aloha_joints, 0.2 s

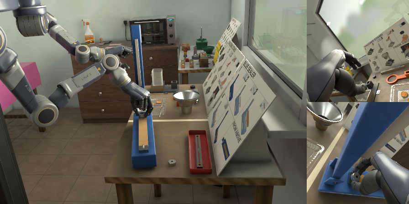R joints -57 31 20 77 -40 -83 51, 496 55 85, 0 0 -100, 95 -30 0, 20, tips 14 29 125, 24 63 126, 6 64 125, -10 40 60, -21 39 55. L joints 95 84 -133 121 -46 -53 124, 460 379 219, 68 17 -71, -69 -18 -70, 47, tips 15 -16 124, 23 -77 126, 6 -78 126, -10 -40 66, -22 -39 59. Torso joints 635. Base. Camera 511 -1008 554, 3 93 -37, 100 -6 -7
[1.664, 1.463, -2.321, 2.113, -0.803, -0.925, 2.161, 0.48, 0.015, -0.016, 0.124, 0.023, -0.077, 0.126, 0.006, -0.078, 0.126, -0.010, -0.040, 0.066, -0.022, -0.039, 0.059, -0.987, 0.540, 0.351, 1.351, -0.695, -1.451, 0.893, 0.21, 0.014, 0.029, 0.125, 0.024, 0.063, 0.126, 0.006, 0.064, 0.125, -0.010, 0.040, 0.060, -0.021, 0.039, 0.055, 0.635, 0.000, 0.000, 0.000]

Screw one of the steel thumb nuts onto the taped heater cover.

[1.664, 1.463, -2.321, 2.114, -0.803, -0.926, 2.160, 0.48, 0.015, -0.016, 0.124, 0.023, -0.078, 0.126, 0.006, -0.077, 0.125, -0.010, -0.040, 0.066, -0.021, -0.039, 0.059, -0.910, 0.460, 0.336, 1.464, -0.448, -1.326, 0.472, 0.25, 0.014, 0.026, 0.125, 0.024, 0.066, 0.126, 0.006, 0.068, 0.125, -0.010, 0.040, 0.061, -0.021, 0.040, 0.056, 0.635, 0.000, 0.000, 0.000]
